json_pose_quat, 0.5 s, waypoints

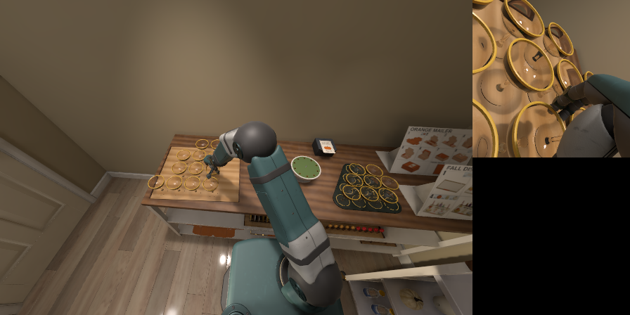R 537 368 110, 13 -11 -99, 64 77 0, 75, tips 15 3 124, 22 93 126, 4 93 125. Base. Camera 16 181 858, 63 6 -77, 10 -100 0
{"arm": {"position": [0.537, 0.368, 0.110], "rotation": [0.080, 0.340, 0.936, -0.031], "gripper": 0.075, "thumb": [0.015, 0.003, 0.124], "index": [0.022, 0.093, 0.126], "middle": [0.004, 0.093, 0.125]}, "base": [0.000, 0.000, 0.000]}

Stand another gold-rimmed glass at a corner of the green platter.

{"arm": {"position": [0.540, 0.365, 0.197], "rotation": [0.081, 0.342, 0.936, -0.031], "gripper": 0.060, "thumb": [0.016, 0.024, 0.124], "index": [0.021, 0.079, 0.126], "middle": [0.004, 0.086, 0.125]}}
